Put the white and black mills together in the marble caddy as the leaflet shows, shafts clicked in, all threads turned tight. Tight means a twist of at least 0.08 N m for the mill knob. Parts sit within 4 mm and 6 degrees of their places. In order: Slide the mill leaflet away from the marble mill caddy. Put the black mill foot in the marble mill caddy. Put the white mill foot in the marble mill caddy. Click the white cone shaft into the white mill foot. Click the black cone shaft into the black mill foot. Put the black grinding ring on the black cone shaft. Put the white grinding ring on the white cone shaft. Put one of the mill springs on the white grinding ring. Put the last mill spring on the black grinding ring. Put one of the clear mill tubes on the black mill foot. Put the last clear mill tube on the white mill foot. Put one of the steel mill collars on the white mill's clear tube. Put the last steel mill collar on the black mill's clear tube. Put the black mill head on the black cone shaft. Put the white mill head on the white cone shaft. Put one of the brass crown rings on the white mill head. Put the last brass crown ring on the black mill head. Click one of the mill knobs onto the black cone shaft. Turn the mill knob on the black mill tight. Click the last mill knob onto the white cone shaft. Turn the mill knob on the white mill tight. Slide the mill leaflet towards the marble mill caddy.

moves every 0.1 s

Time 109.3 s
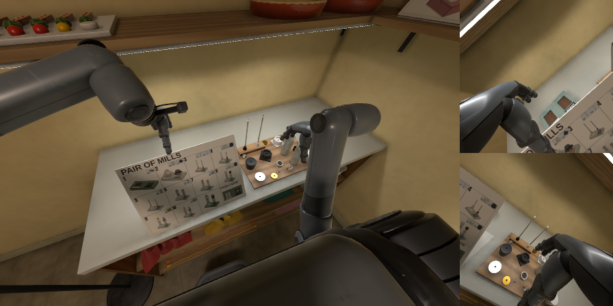C549 R557600346500600500469500595096t517487622i529606624m506607625r482607621e557621271 L450580341500600500531500405096t517513622i529394623m506393625r482393621e384536265 E481549

hold
E509497
E533490
E566480
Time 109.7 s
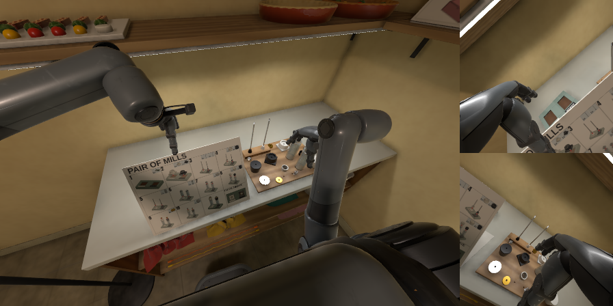C548 R566600341500600500476500597096t517487622i529606624m506607625r482607621e560621266 L458580344500600500524500403096t517513622i529394623m506393625r482393621e387537273 E486548

E599470
E622462
E633459
E628461
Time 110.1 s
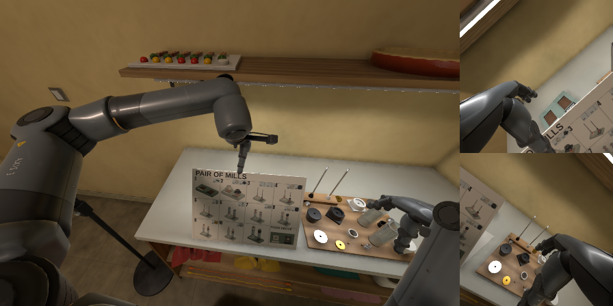C539 R611603291500600500527500596096t517487622i529606624m506607625r482607621e569624229 L519583347500600500473500404096t517513622i529394623m506393625r482393621e422540322 E516539

E609467
E577477
hold
hold
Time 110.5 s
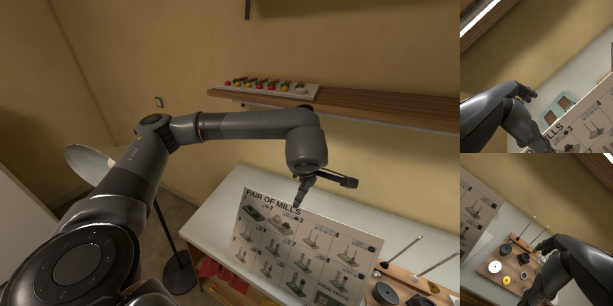C533 R624605252500600500556500583096t517487622i529606624m506607625r482607621e565626206 L555585334500600500444500417096t517513622i529394623m506393625r482393621e454542340 E534533

hold
hold
hold
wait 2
L502507499498500501500t500496501i500504501m500505500r500505500
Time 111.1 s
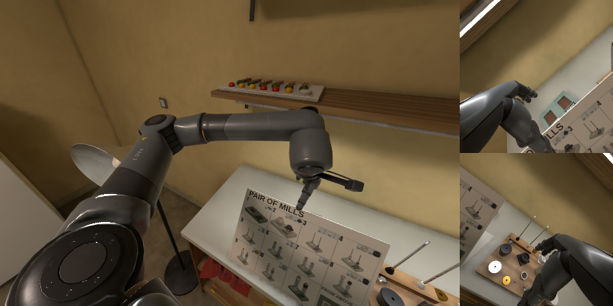C533 R625605249500600500558500582096t517487622i529606624m506607625r482607621e564626205 L557585333500600500442500418096t517513622i529394623m506393625r482393621e457542341 E535533

L504515498496499503500t500490502i499510501m500511500r501511500
L506520498493498504500t500490501i499511501m500512500r501512500
L507521497491498505500t500488500i499512500m500512500r501512500
L505521497490498506500t500489500i499511500m500512500r501512500
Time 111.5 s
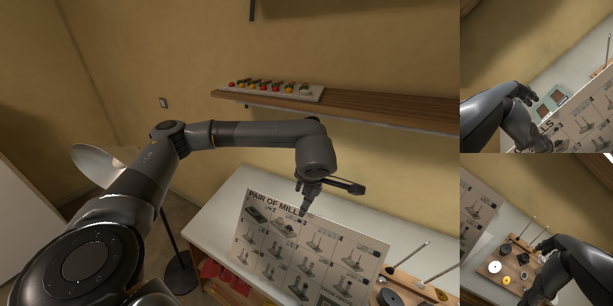C533 R625605249500600500558500582096t517487622i529606624m506607625r482607621e564626205 L559594331493599488445486418073t517499624i528409625m506408625r483409621e461545341 E535533

L504519498490498507500t500488500i499511500m500512500r501512500
L503517498490498507500t500486500i499511500m500512500r501512500
L503516498490498506500t500488500i499511500m500512500r501512500
L503515499490498506500t500490500i500505500m500505500r500505500
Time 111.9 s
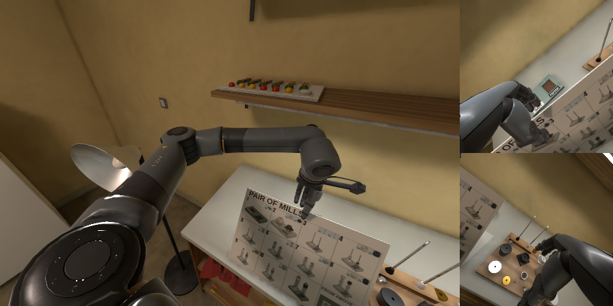C533 R625605250500600500558500582096t517487622i529606624m506607625r482607621e564626205 L560602330484595473449468420044t517483624i526423625m506424625r485424621e467550341 E535533

L502515499490498506500t500498500i500505500m500505500r500504500
L501515498491498506500t500498500r500502500
L500515498491498506500t500497499i500504499
L500512498493498504500t501482497i499510498m500505499
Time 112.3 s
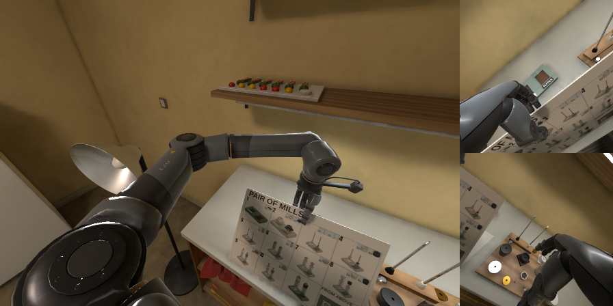C533 R625605249500600500558500582096t517487622i529606624m506607625r482607621e564626205 L561607329477589460455454424037t517480623i526427625m506427625r485426621e471554341 E535533

L499509498496499502500t500497500i500502500m500501500
L499505499498500501500t500504501i500497501m500499500
hold
hold
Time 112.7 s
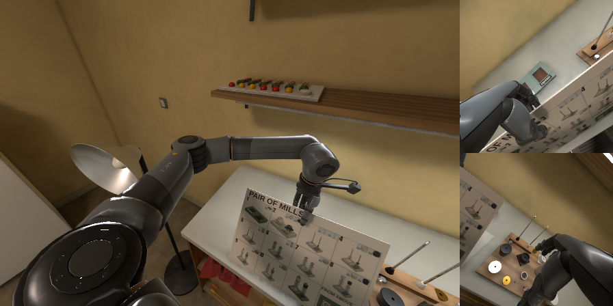C533 R625605249500600500558500582096t517487622i529606624m506607625r482607621e564626205 L560610328475587457456450425035t517479624i526427625m506427624r485426621e472556340 E535533

hold
Lt500497500i500504500m500503500r500503500
Lt500494500i499506500m500505500r500505500
Lm500505500r500505500
Lt500495500i499506500m500505500r500505500
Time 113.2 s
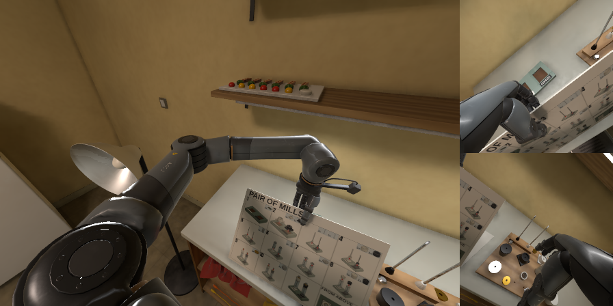C533 R625605249500600500558500582096t517487622i529606624m506607625r482607621e564626205 L560610328475587457456450425026t517474624i525432625m506431625r485431621e472556340 E535533

Lt500496500i499506500m500505500r500505500
Lt500496500i499506500m500505500r500505500
Lt499496500i499506500m500505500r500505500
Lt499495500i499506500m500505500r500505500
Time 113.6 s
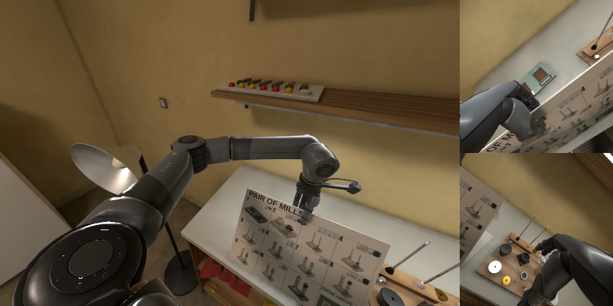C533 R625605249500600500558500582096t517487622i529606624m506607625r482607621e564626205 L560610328475587457456450425015t517470624i525439625m506438625r486437621e472556340 E535533

Lt500495500i499507500m500505500r500505500
Lt500495500i499507500m500505500r500505500
Lt500495500m500505500r500506500
Lt500495500m500505500r500506500
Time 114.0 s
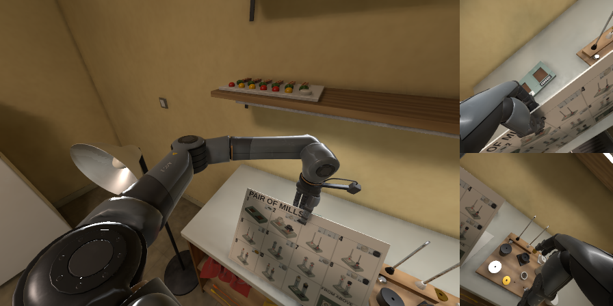C533 R625605250500600500558500582096t517487622i529606624m506607625r482607621e564626205 L560610328475587457456450425003t517464624i524447626m506444625r487443621e472556340 E535533

Lt500499500i500503499m500503500r501506500
Lt501493497i499507497m500501499r501507500
L500500500t502486494i499510496m500502498r500505499
L500498499t502480492i499512495m500503497r500504498
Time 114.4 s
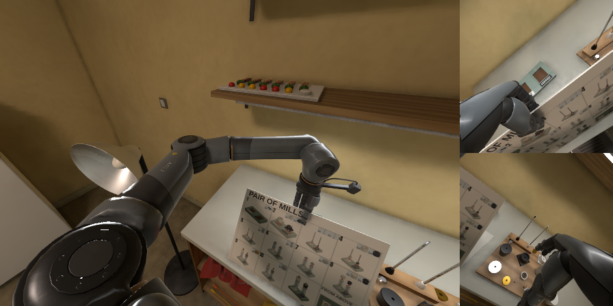C533 R625605249500600500558500582096t517487622i529606624m506607625r482607621e564626205 L560610328475587457456450425000t517464624i524448625m506447624r487449622e472556340 E535533

L500497499r500505498
L500497500m500502499r500505498
hold
hold
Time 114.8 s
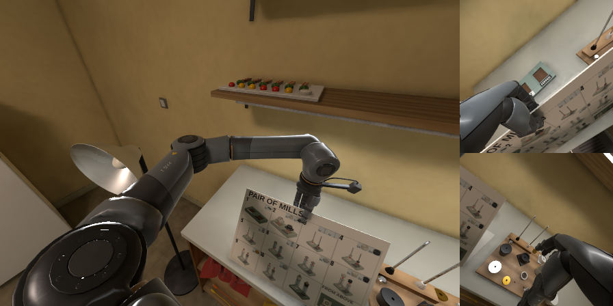C533 R625605249500600500558500582096t517487622i529606624m506607625r482607621e564626205 L560609328475587457456450425000t516463623i524448625m506447623r487449622e472556341 E535533

hold
L494499503
L488499507
L484499509
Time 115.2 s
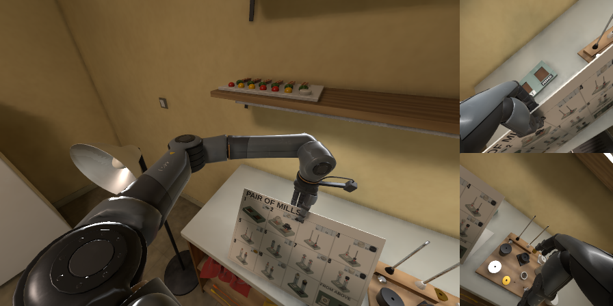C533 R625605250500600500558500582096t517487622i529606624m506607625r482607621e564626205 L558609330475587457456450425000t516463623i524448625m506447623r487449622e469556341 E535533

L483499510
L483499510
L484499509
L486499508500500501500
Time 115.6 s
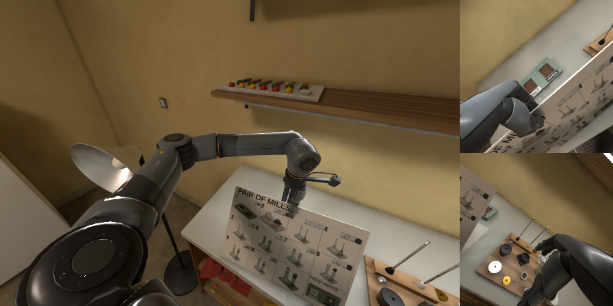C533 R625605249500600500558500582096t517487622i529606624m506607625r482607621e564626205 L552609334475587457456450425000t516463623i524448625m506448623r487450622e462555341 E535533

L489499507
L494500504t503482493r500505498
L498500501
hold
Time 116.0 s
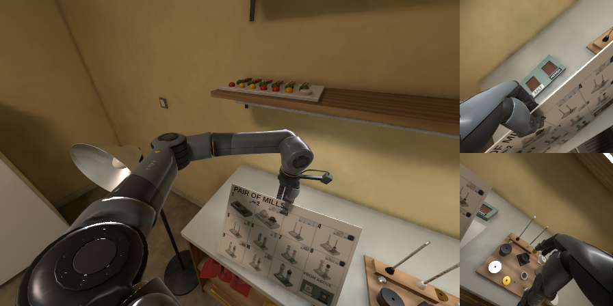C533 R625605249500600500558500582096t517487622i529606624m506607625r482607621e564626205 L548609336475587457457450425000t517463623i524448625m506448623r487450622e459555341 E535533

hold
hold
L494499503
L487499507500501500500
L481499511500502500500
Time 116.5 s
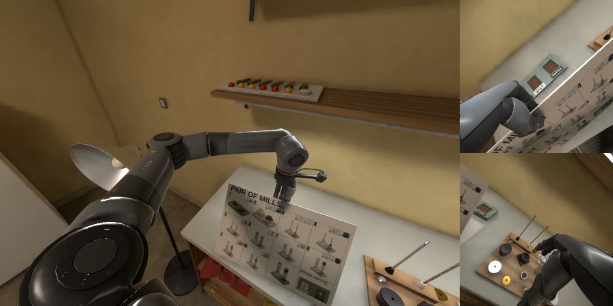C533 R625605249500600500558500582096t517487622i529606624m506607625r482607621e564626205 L544609338475587457456450425000t517463623i524448625m506448623r487450622e456554341 E535533

L477499514500502500500
L473499516500502500500
L472499517500503500500
L472499517500503501500
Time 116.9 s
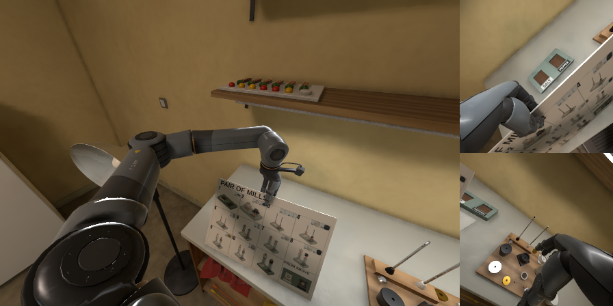C533 R625605249500600500558500582096t517487622i529606624m506607625r482607621e564626205 L532609345473587458453450427000t517463623i524448625m506448623r487451622e446553340 E535533

L471499517499503501500
L472499517
L472500517500501500500
L471499517
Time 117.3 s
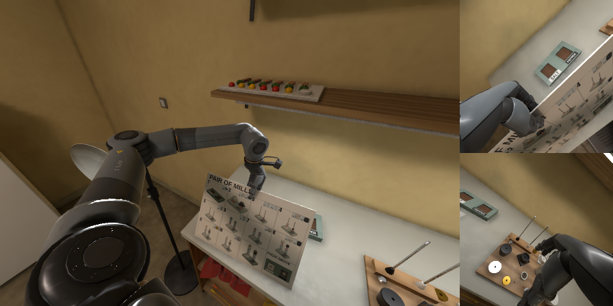C533 R625605249500600500558500582096t517487622i529606624m506607625r482607621e564626205 L521609352472587458451450428000t517463623i524448625m506448623r487451622e435551337 E535533

L471499517
L472499517
L472499517
L471500517500501501500
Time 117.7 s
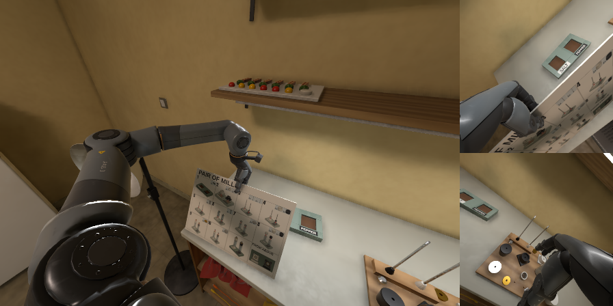C533 R625605249500600500558500582096t517487622i529606624m506607625r482607621e564626205 L507609361472586458451450429000t517463623i524448625m506448623r487451621e426548333 E535533

L472499517t502482494m500501500r500505498
L474499515
L479499513
L484500509
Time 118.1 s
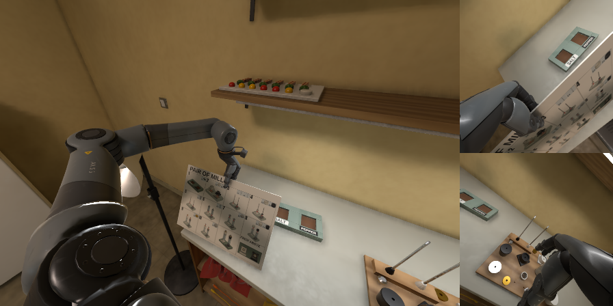C533 R625605249500600500558500582096t517487622i529606624m506607625r482607621e564626205 L497609367471586458451450429000t517463624i524448625m506448623r487451622e421546329 E535533

L489500507
L495501503
L499502500500500500500t501487495i499510496r500504498
L500502499t500495499i500503499m500501500r500501499
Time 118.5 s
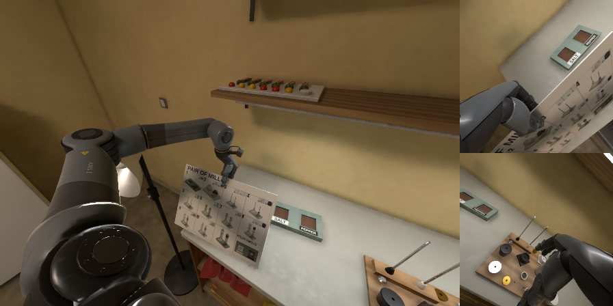C533 R625605249500600500558500582096t517487622i529606624m506607625r482607621e564626205 L495610368472586458451450429000t517463624i524448625m506448623r487451621e419546328 E535533

Lt500501500i500499500m500499500r500499500
Lt500501500i500499500m500498500r500499500
Lt500501500i500498500m500497500r500498500
L500500500t500502500i500498500m500497500r500497500
Lt500505499i501493499m500494500r499493500
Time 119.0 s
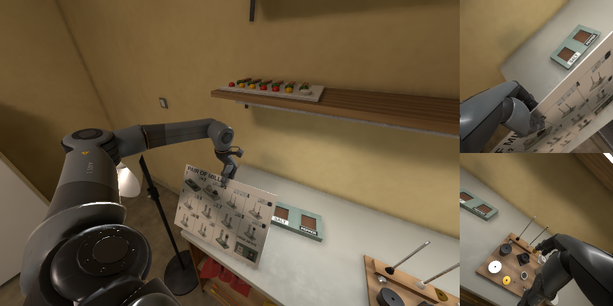C533 R625605249500600500558500582096t517487622i529606624m506607625r482607621e564626205 L495610368472586458451450429005t517466624i524445625m506445623r487448622e419546329 E535533

Lt500510500i501487500m500489501r499485500
Lt500514500i502484500m500484501r498482500
Lt500513500i501486500m500485501r499488499
Lt500507500r499489499
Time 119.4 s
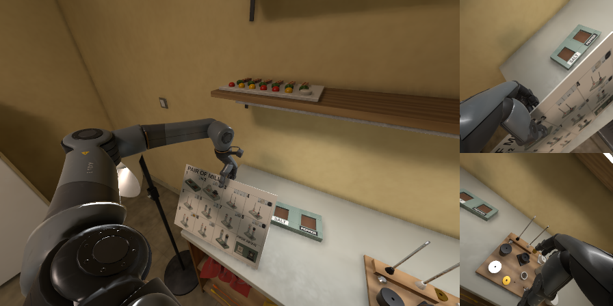C533 R625605249500600500558500582096t517487622i529606624m506607625r482607621e564626205 L495610368471586459451450429036t517480624i526427625m506427625r485430621e419546329 E535533

hold
Lr500496500
hold
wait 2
E492502
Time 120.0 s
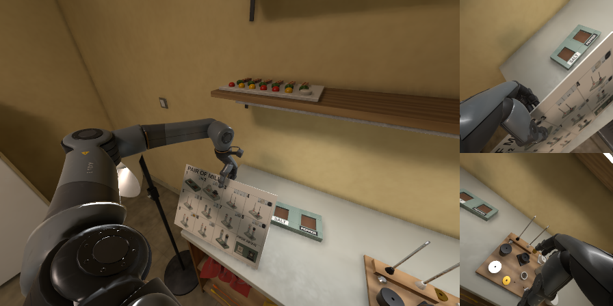C533 R625605250500600500558500582096t517487622i529606624m506607625r482607621e564626205 L495610368472586458451450429040t517481624i526425625m506425625r485425621e419546328 E535533

E469508
E437517
E404526
E380533
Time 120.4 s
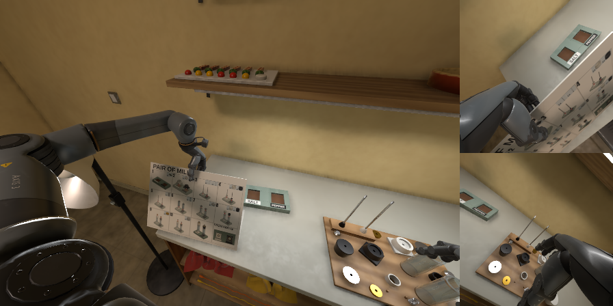C537 R614603285500600500532500595096t517487622i529606624m506607625r482607621e569624225 L455608362484586452473450418040t517481624i526425625m506425625r485425621e394544302 E519538

E370536
E375534
E396528
E430519
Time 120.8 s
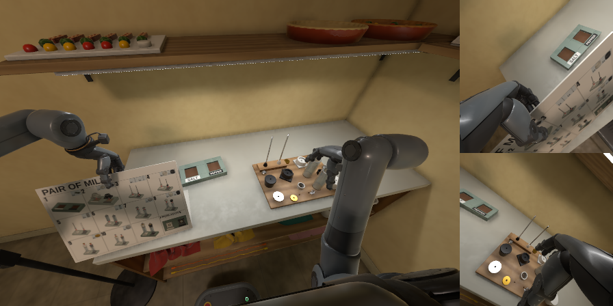C545 R571601337500600500481500598096t517487622i529606624m506607625r482607621e562622262 L396606325510586451518450415040t517481624i526425625m506425625r485425621e372541243 E489546

hold
hold
hold
hold
hold
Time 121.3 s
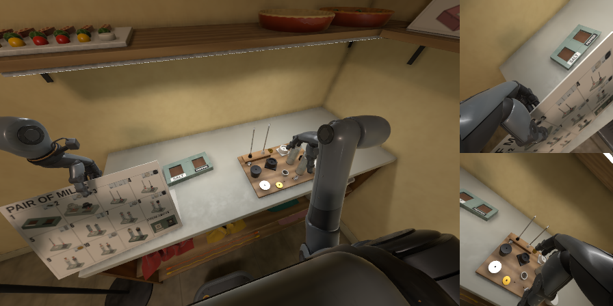C547 R562600343500600500473500596096t517487622i529606624m506607625r482607621e559621268 L388605316514586452525450417040t517481624i526425625m506425625r485425621e372541232 E484547

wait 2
Rm500498500
Rm500481499r501490501
Rm500456486r504458495
Ri500499500m500445464r505437468
Rm500460458r503450449
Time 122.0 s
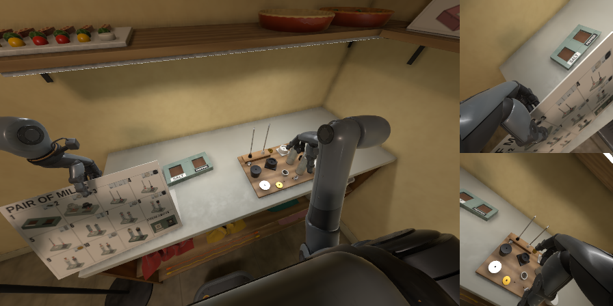C547 R562600343500600500473500596079t517487622i529605624m506561609r486562613e559621268 L388605316514586452525450417040t517481624i526425625m506425625r485425621e372541232 E484547

Rm500483470r501479455
Rr500497477
Rm500499494
Ri500499501m500500495
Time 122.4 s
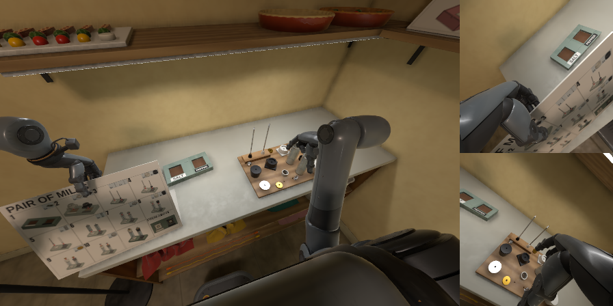C547 R562600343500600500473500596071t517487622i529605624m506544578r487540568e559621268 L388605316514586452525450417040t517481624i526425625m506425625r485425621e372541232 E484547

R500501504500502500500t500506502i499489502r500500499e505499500 L499496502501499500500t500505500i501495500m500495500r500495500
R499503512500504500500t500511502i498484502e513498500 L499489504t500510500i501490500m500490500r499490500
R498510521500508501500t500512501i499487500e519497499 L498480506502497501500
R497518529500512501500t500511500i500498499e517497499 L497473507503495502500
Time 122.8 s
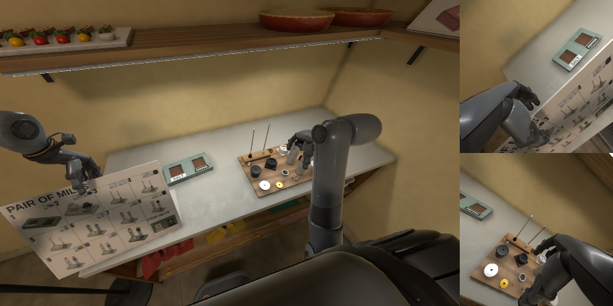C547 R562602348500600500479500598053t517497624i527590625m506544575r487540567e564621268 L388601318515587454527451417056t517489624i527417625m506417625r484416621e372540232 E484547

R496524534500515502500t500503500i500499500e505498503 L497468502504493503500
R495527538500517503500i500499500 L497467494505491503500
R494529540500517503500t500506500i499492500m500500499r500500499e498498510 L498470483506490503500
R494530540500517502500t500502500i500499500m500499500r500500499e503496511 L500477473506490503500
